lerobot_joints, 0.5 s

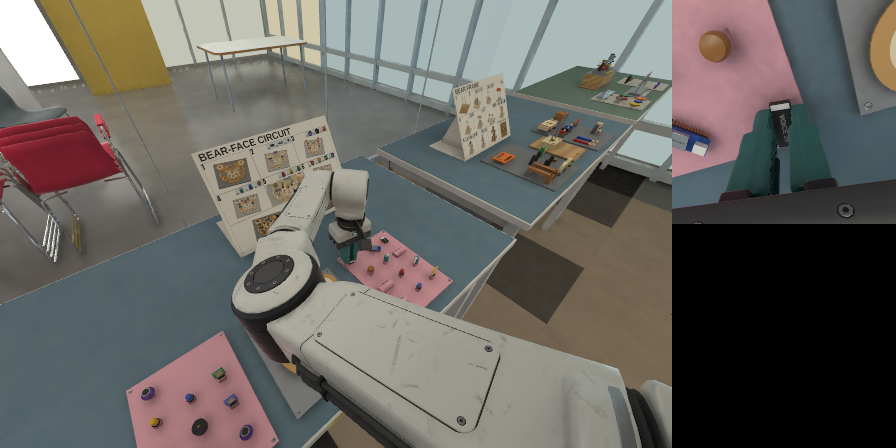R joints -20 68 90 68 -70 -81 -40, 854 -184 34, 0 -1 -100, 16 99 -1, 14. Torso joints 456. Base. Camera 507 142 583, 57 -47 -67, -63 -78 0
{"j1.pos": -20.1, "j2.pos": 68.1, "j3.pos": 90.2, "j4.pos": 68.1, "j5.pos": -69.9, "j6.pos": -81.5, "j7.pos": -40.5, "grip.pos": 15, "t1.pos": 455.7, "forward.pos": 0.0, "left.pos": 0.0, "turn_left.pos": 0.0}

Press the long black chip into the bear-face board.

{"j1.pos": -34.3, "j2.pos": 73.4, "j3.pos": 94.4, "j4.pos": 85.0, "j5.pos": -74.1, "j6.pos": -84.5, "j7.pos": -18.1, "grip.pos": 1, "t1.pos": 455.6, "forward.pos": 0.0, "left.pos": 0.0, "turn_left.pos": 0.0}
